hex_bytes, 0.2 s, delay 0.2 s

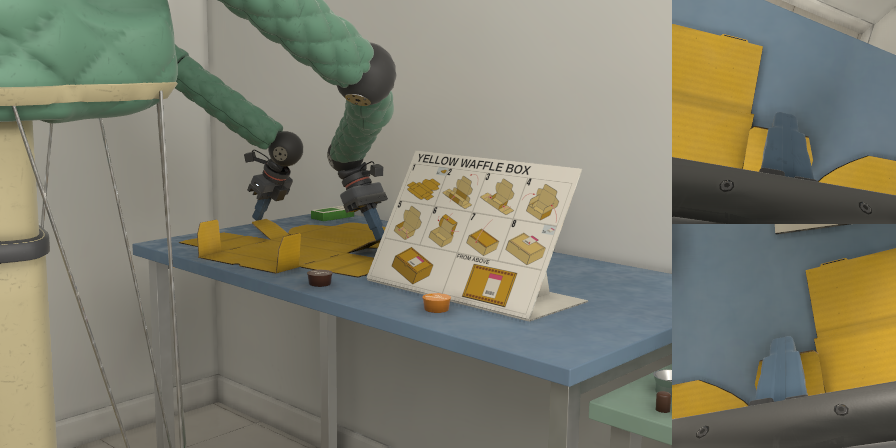R 99 456 2218, 38 87 -31, -64 0 -77, 0. L -207 455 2472, -38 87 31, 64 0 77, 0. Base. Camera 509, 0 19 98, 100 1 0

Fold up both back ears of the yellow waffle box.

80280A8EC80B64C7FEFEE7F47F68E480E64480AFFF800800800
